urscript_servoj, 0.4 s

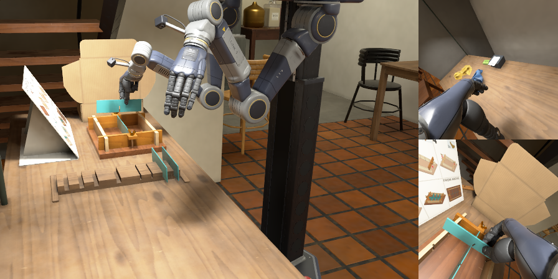R joints 11 13 12 107 -41 -101 63, 367 -446 912, 6 -6 -100, -17 -98 5, 0, tips 15 42 124, 24 54 125, 6 54 125, -10 41 58, -21 38 54. L joints -13 46 6 98 -28 -110 35, 553 197 1071, 9 -13 -99, -74 -67 2, 96, tips 15 12 123, 21 -106 124, 4 -106 125, -13 -107 122, -28 -104 102. Torso joints 624. Base. Camera 1083 1003 1328, -58 -74 -34, -79 61 3
servoj([0.1922, 0.2209, 0.2065, 1.8666, -0.7211, -1.7587, 1.1041]) # right
rq_move(255) # right
set_thumb([0.015, 0.042, 0.124]) # right
set_index([0.024, 0.054, 0.125]) # right
set_middle([0.006, 0.054, 0.125]) # right
set_ring([-0.010, 0.041, 0.058]) # right
set_little([-0.021, 0.038, 0.054]) # right
servoj([-0.2211, 0.8034, 0.1006, 1.7155, -0.4853, -1.9277, 0.6158]) # left
rq_move(0) # left
set_thumb([0.015, 0.012, 0.123]) # left
set_index([0.021, -0.106, 0.124]) # left
set_middle([0.004, -0.106, 0.125]) # left
set_ring([-0.013, -0.107, 0.122]) # left
set_little([-0.028, -0.104, 0.102]) # left
set_torso([0.624])
set_base([0.000, 0.000, 0.0000])

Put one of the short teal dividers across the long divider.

servoj([0.2279, 0.2679, 0.2366, 1.7407, -0.7459, -1.7576, 1.1224]) # right
set_thumb([0.017, 0.061, 0.117]) # right
set_index([0.022, 0.046, 0.122]) # right
set_middle([0.005, 0.045, 0.121]) # right
set_ring([-0.010, 0.042, 0.057]) # right
set_little([-0.020, 0.038, 0.054]) # right
servoj([-0.2211, 0.8031, 0.1005, 1.7164, -0.4856, -1.9287, 0.6153]) # left
set_base([0.000, 0.000, -0.0001])
